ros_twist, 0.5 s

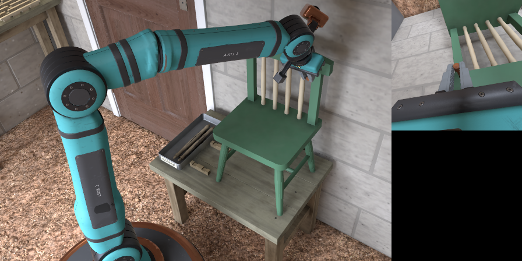R 581 -483 511, 47 -18 -86, 35 93 0, 13. Camera -439 -550 1242, 67 30 -68, 32 -94 -11

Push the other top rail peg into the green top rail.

twist: {linear: {x: 0.015, y: -0.005, z: 0.000}, angular: {x: -0.01, y: -0.02, z: 0.02}}
gripper: {position: 0.000}
